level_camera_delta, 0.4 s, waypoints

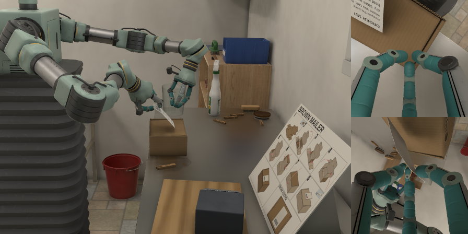R -68 419 1501, 46 61 64, -79 -3 61, 21, tips 0 -18 147, 17 10 147, -15 9 147. L 10 453 1632, -34 91 -22, -86 -20 47, 9, tips 0 13 147, 10 -6 146, -11 -6 147. Base. Camera 1487, 1 30 95, 100 -2 0

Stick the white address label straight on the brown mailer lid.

R524500519500502497499t500500500i499500499m500500500 L500500499500500500501t500500500i501499501m500500500 B500500500
